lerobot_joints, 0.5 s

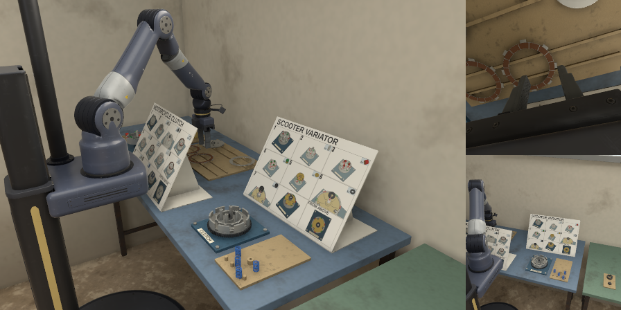R joints -24 52 84 -1 44 23, 501 193 92, 1 -1 -100, 2 -100 1, 46. Torso joints 574. Base. Camera -159 -1182 639, 47 80 -37, 86 -51 -2
{"j1.pos": -23.9, "j2.pos": 51.6, "j3.pos": 84.3, "j4.pos": -1.0, "j5.pos": 43.9, "j6.pos": 23.3, "grip.pos": 42, "t1.pos": 573.6, "forward.pos": 0.0, "left.pos": 0.0, "turn_left.pos": 0.0}

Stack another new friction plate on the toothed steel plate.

{"j1.pos": -27.1, "j2.pos": 56.7, "j3.pos": 81.3, "j4.pos": -0.7, "j5.pos": 41.6, "j6.pos": 26.2, "grip.pos": 42, "t1.pos": 573.6, "forward.pos": 0.0, "left.pos": 0.1, "turn_left.pos": 0.0}
